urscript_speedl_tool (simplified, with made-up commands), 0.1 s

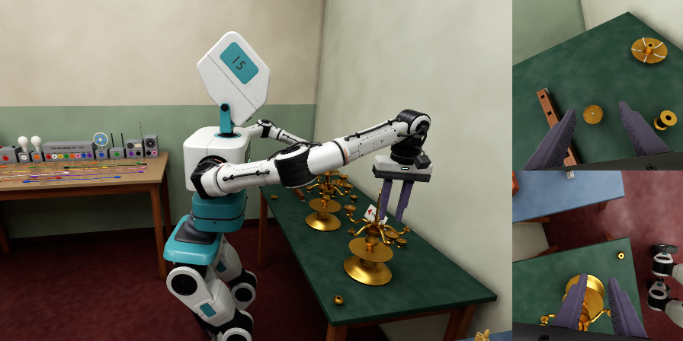R 378 385 721, 1 100 8, -99 -1 17, 32. L 352 614 1638, 15 77 62, 97 0 -23, 68. Base. Camera 741, 1 34 94, 100 -2 0

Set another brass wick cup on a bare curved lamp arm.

right: speedl(in_tool([0.000, 0.000, 0.000, 0.00, 0.00, 0.00]), a=5)
right: rq_move(191)
left: speedl(in_tool([-0.046, -0.038, 0.084, 0.08, 0.01, -0.12]), a=5)
left: rq_move(119)
set_base([0.000, 0.000, 0.00])
